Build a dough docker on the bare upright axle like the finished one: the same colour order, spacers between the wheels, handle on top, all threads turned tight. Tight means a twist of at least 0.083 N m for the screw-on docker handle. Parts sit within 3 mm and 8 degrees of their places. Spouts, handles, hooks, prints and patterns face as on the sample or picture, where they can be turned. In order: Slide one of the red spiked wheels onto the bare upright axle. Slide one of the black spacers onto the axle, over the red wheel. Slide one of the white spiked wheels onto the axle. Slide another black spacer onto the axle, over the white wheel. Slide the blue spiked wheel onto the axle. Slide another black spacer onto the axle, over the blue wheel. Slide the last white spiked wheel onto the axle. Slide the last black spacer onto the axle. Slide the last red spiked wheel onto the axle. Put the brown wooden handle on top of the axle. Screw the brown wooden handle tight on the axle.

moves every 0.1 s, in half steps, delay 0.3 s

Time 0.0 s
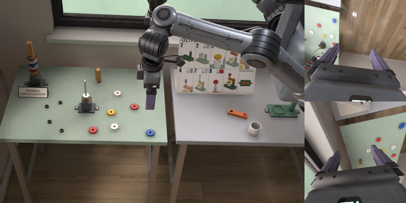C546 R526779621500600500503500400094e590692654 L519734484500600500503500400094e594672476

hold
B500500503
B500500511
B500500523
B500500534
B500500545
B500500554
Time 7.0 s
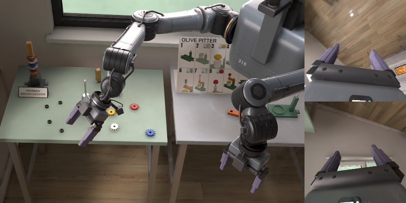C546 R457762464442576469549502413094e512716558 L583734409500600500573500431094e641672457

R464566559506538500500e509554487
R473570562510534497500e510550491
R485568561513530496500e511544488
R495562554513526494500e511534488
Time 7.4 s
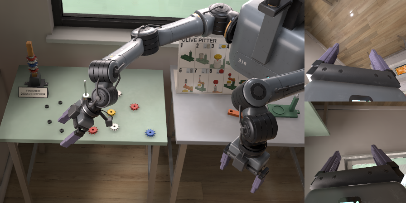C546 R446772473433573489520503402094e514729552 L583734409500600500573500431094e641672457

R501552544511520495500e508530493
R502538533509514495500e505520494
R500524521506508498500e503510497
R500508508e498504501
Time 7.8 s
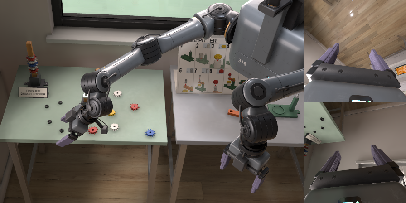C546 R443786486436576510499512401094e516739550 L583734409500600500573500431094e641672457

R501500502e502502501
Re498500501
hold
hold
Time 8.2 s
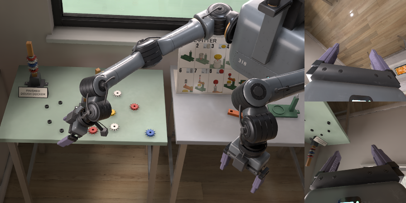C546 R443791489437576515494515401094e517742549 L583734409500600500573500431094e641672457

R498498499
R494494500498502499500
R489490499495502497500e499498502
R483486499493504498500e497500505
R477482499489506497500e496500507
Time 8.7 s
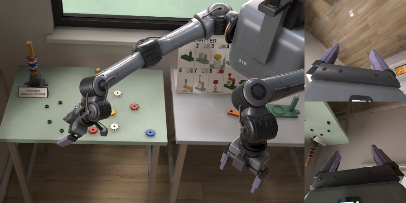C546 R443790489437576515494515401094e517742549 L583734409500600500573500431094e641672457

R469476501486508496500e493492506
R462472507484510496500e493494511
R457466511482510495500e491490513
R453466516479512494500e490492516
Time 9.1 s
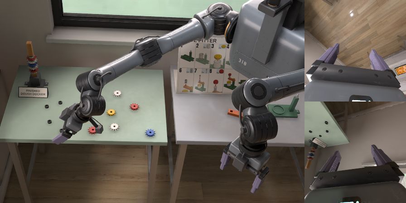C546 R438787489440579512490508401094e516741550 L583734409500600500573500431094e641672457

R449466524479514492500e490492516
R447468533478516490500e488490516
R448472541478518488500e487492519
R448478549477518486500e487494521
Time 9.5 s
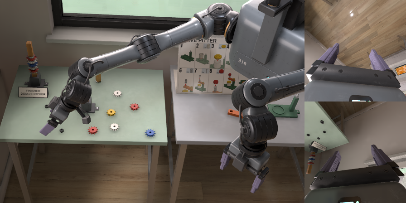C546 R429780492445583506481495402094e515739552 L583734409500600500573500431094e641672457

R454486554474518483500e489492520
R462494553473516481500e489490520
R472500546473514481500e491496517
R483508532471512481500e492502515
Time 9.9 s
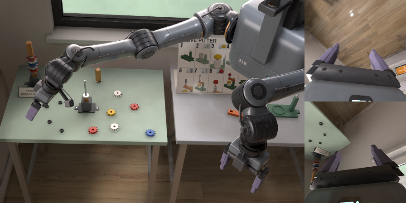C546 R417774502455589497467480408094e513736556 L583734409500600500573500431094e641672457

R491514519467510481500e495510510
R498516507465506481500e499514502
R503518495466504483500e502512501
R507518489466506483500e501512502
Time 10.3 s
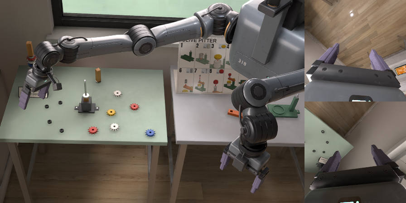C546 R412775511468593481454467418094e510735560 L583734409500600500573500431094e641672457

R509522489466506483500e502518501
R511526488466506485500e501522498
R514532490468506485500e505524496
R515534493470508484500e505522496
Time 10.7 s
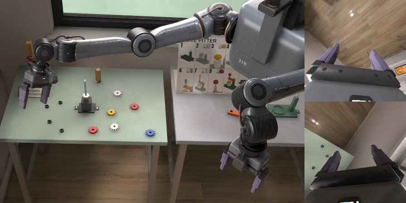C546 R413779510479588457445453431094e510737561 L583734409500600500573500431094e641672457

R517536495472508483500e504520499
R519538492472506483500e504516499
R521536494474506485500e504516499
R523536493478506484500e505518496
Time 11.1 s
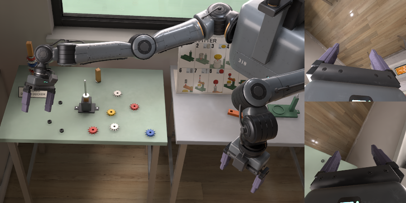C546 R416786508487577438436445446094e511742560 L583734409500600500573500431094e641672457

R522536491481506485500e505516496
R523532493481506487500e505512496
R521528494484506488500e505512496
R519524494486504489500e504512499
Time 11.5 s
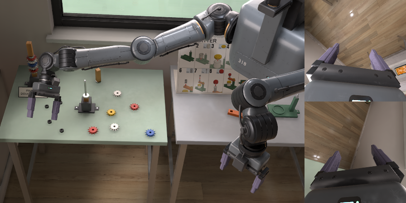C546 R420794507492565425426445460094e512746560 L583734409500600500573500431094e641672457

R517520493489502491500e502508499
R513516494492502494500e502506499
R510512497494502495500
R506506498
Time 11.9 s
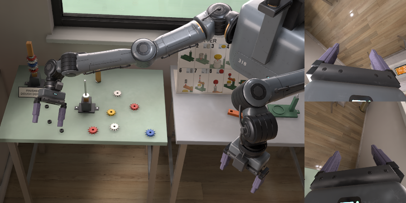C546 R425800505494556417420447470094e514749559 L583734409500600500573500431094e641672457

R502502499499500498500
hold
hold
hold
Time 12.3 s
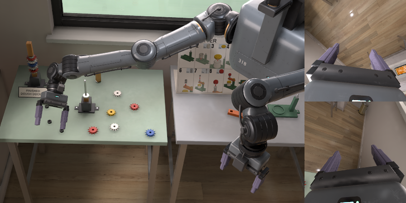C546 R427802504495553415419449473094e514751559 L583734409500600500573500431094e641672457

hold
R496496501501502502500
R485488507500506506500
R470474511500510513500e500486492
R454458520501516518500e500478487
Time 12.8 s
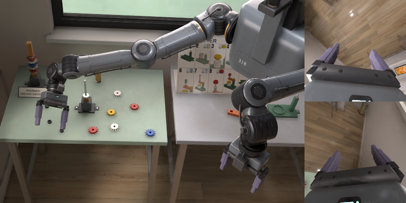C546 R427802504495553416418449473094e514750559 L583734409500600500573500431094e641672457

R443444532503522522500e504474478
R440440545506528525500e508468472
R443438561508532525500e507458469
R455442572511534522500e512454465
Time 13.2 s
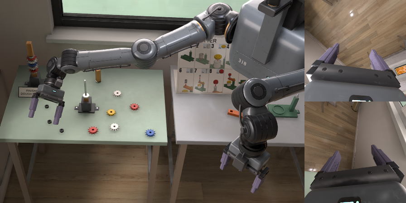C546 R419795508481552417422440480094e514748557 L583734409500600500573500431094e641672457

R470462586509542508500e515452466
R491492595500552487500e514446469
R521526592495556470500e517440472
R556554575496550459500e519440473
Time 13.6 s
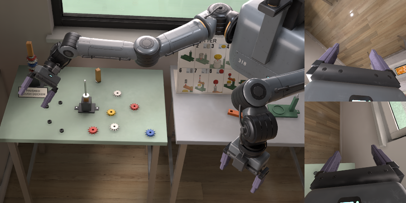C546 R408782522452551429430428495094e516739550 L583734409500600500573500431094e641672457

R590572550498540451500e516442476
R618580523496530447500e517442480
R634576499496520447500e520448482
R639566483497512449500e517454487
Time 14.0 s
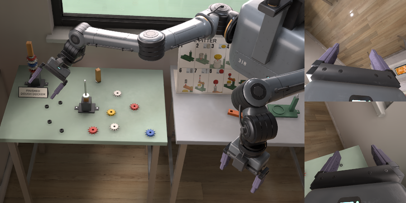C546 R415790541442563449419447526094e520727543 L583734409500600500573500431094e641672457

R632552475498504452500e516458491
R617538473497500461500e514470492
R589524477497500470500e511478495
R558514485498498480500e506486498
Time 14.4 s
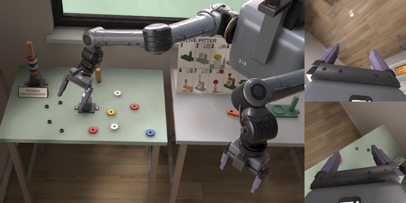C546 R445805540463580453410481539094e524715539 L583734409500600500573500431094e641672457

R525504492e502494499
Re500498500
hold
hold
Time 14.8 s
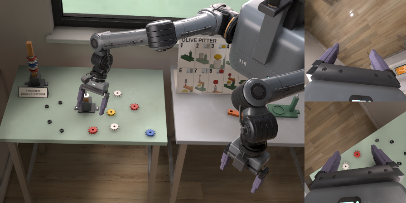C546 R462810536480585451407499538094e527710538 L583734409500600500573500431094e641672457

R498504501500500500461
R500518500
R500538500499500498500
R501562502
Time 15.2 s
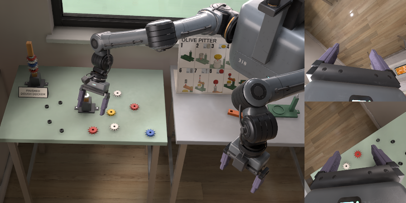C546 R462810536480585451407500538094e527710538 L583734409500600500573500431094e641672456

R501578502502502499500
R501584502
R500580500
R498562501
